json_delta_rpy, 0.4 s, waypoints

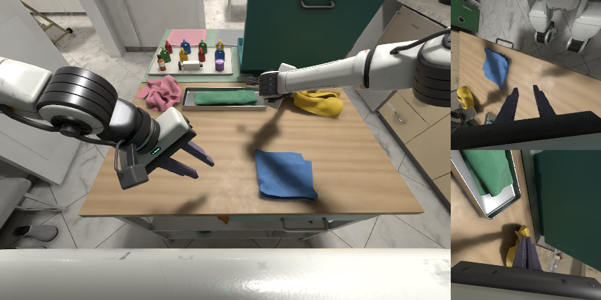R 712 -248 908, 69 -49 -53, 43 -31 85, 2. L 342 59 948, 16 -42 -89, -43 78 -45, 40. Base. Head 0 55. Camera 142 0 1309, 57 0 -82, 0 -100 0

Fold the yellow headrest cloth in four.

{"right": {"position": {"x": -5.8, "y": -3.3, "z": 32.5}, "rotation": {"roll": 0.0, "pitch": 0.1, "yaw": -0.2}}, "left": {"position": {"x": 3.7, "y": 4.2, "z": 3.6}, "rotation": {"roll": -2.5, "pitch": 1.5, "yaw": 2.0}}, "base": {"forward": 0.3, "left": 0.0, "turn_left": 0.0}}
